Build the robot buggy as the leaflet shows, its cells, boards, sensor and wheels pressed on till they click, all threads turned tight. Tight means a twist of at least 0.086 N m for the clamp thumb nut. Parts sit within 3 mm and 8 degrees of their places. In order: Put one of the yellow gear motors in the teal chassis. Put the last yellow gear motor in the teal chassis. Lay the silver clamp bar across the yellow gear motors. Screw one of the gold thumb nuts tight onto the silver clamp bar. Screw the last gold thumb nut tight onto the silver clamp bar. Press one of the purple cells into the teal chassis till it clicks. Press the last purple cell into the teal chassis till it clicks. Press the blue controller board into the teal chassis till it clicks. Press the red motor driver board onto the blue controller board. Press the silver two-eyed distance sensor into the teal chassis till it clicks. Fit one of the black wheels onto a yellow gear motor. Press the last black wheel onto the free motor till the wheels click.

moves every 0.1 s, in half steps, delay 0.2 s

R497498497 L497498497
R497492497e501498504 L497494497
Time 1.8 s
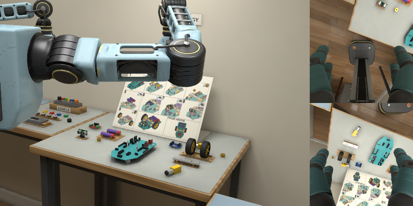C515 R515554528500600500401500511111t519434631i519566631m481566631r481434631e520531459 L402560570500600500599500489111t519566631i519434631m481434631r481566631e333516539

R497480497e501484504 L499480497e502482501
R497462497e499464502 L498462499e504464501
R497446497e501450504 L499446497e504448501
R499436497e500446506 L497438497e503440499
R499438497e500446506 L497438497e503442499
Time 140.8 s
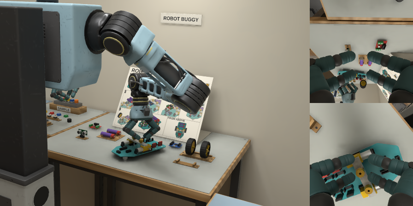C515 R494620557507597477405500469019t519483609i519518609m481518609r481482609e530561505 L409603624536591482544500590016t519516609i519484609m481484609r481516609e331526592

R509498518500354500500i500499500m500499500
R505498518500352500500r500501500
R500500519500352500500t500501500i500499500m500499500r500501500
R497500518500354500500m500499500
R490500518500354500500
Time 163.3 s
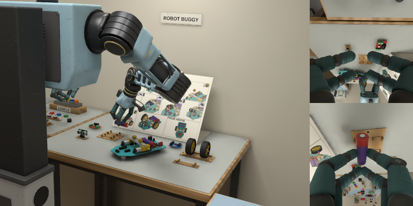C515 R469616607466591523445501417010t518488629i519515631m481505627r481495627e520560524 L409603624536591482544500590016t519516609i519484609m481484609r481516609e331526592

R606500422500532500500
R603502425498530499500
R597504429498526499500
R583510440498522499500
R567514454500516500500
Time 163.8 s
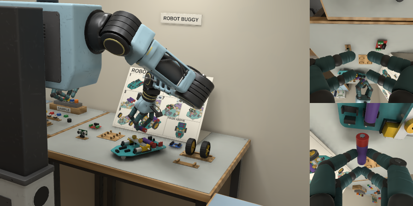C515 R490615591472591531427500432010t518488629i519515631m481505627r481495627e534557503 L409603624536591482544500590016t519516609i519484609m481484609r481516609e331526592

R544516467
R522510482500504500500
R509504490t500525487
hold
hold
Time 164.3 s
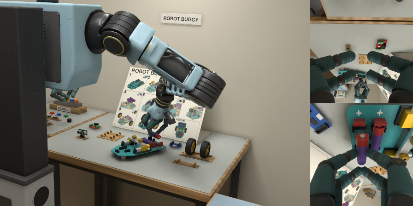C515 R503618582475591533420500440010t518488629i519515631m481505627r481495627e538554491 L409603624536591482544500590016t519516609i519484609m481484609r481516609e331526592

hold
R500504500504498501500
R501508503505496504500
R501514503
R500516500
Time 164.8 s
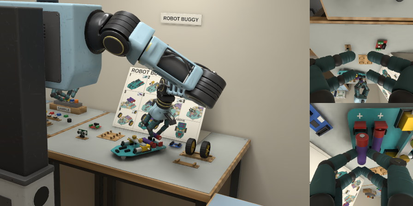C515 R504618582475591534420500440011t518488630i519515631m481505627r481495627e538553491 L409603624536591482544500590016t519516609i519484609m481484609r481516609e331526592

R499516497502500501500
R499516497
R499516497
R501514498
R501514498i500459470
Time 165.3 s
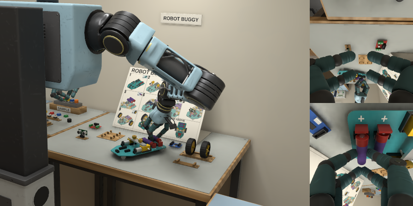C515 R504622582473590535421500439011t518488630i519515631m481505627r481495627e538555491 L409603624536591482544500590016t519516609i519484609m481484609r481516609e331526592

R501518498
R499520497
R499522497
hold
hold
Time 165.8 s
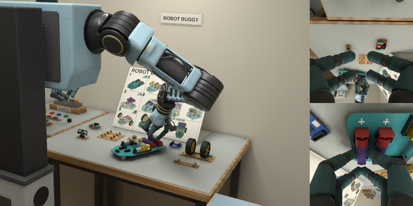C515 R504624582474590535421501439010t518487630i519514631m481505627r481495627e537555491 L409603624536591482544500590016t519516609i519484609m481484609r481516609e331526592

Rt500527485i500461473
hold
hold
R501508498t500514493i500478489m500485491r500515491
R502500501t500499500i500499500m500501500r500501500
Rt500498500i500502500m500502500r500498500
